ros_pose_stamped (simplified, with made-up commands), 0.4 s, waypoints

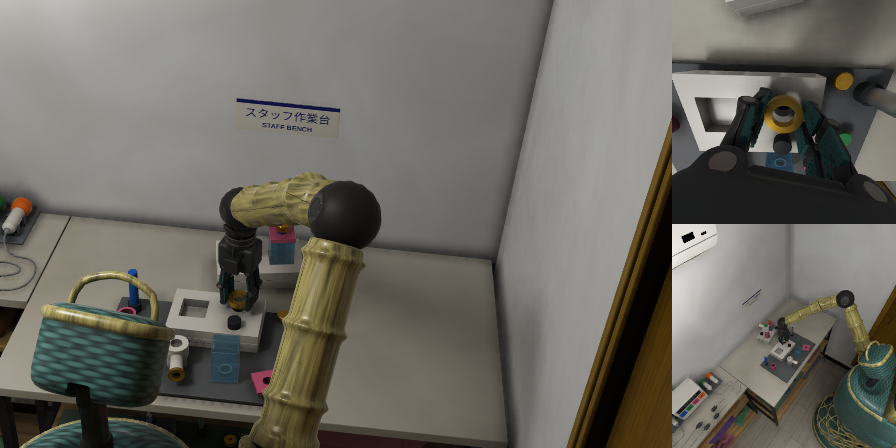R 757 -143 96, 0 0 -100, -33 -94 0, 44. Camera -860 -258 1481, 81 -4 -59, 0 -100 7
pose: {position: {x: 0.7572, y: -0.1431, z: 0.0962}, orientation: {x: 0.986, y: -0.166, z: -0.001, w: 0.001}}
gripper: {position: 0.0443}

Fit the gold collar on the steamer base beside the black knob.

pose: {position: {x: 0.7575, y: -0.1432, z: 0.0925}, orientation: {x: 0.986, y: -0.166, z: 0.000, w: 0.001}}
gripper: {position: 0.0384}
